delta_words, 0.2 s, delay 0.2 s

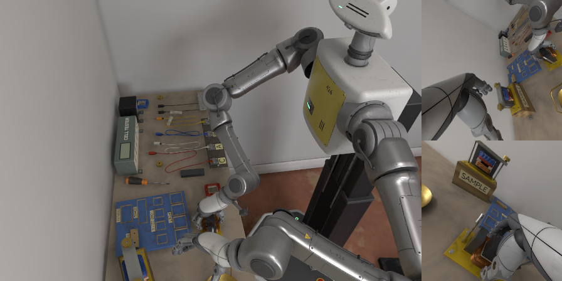R -6 1068 617, -2 100 0, -99 -2 -15, 58, tips 12 8 134, 27 82 136, 7 82 135, -11 47 60. L -31 768 321, -44 87 -24, 61 9 -79, 104, tips 9 10 133, 25 -112 135, 6 -113 135, -11 -113 131. Base. Camera 1109, 0 71 70, 100 0 0

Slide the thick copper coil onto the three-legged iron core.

R right 0 tipaway 0 open 7t500496500i500504500m500504500r500499500 L right 0 tipaway 0t500500500i500500500m500500500r500500500 B500500500
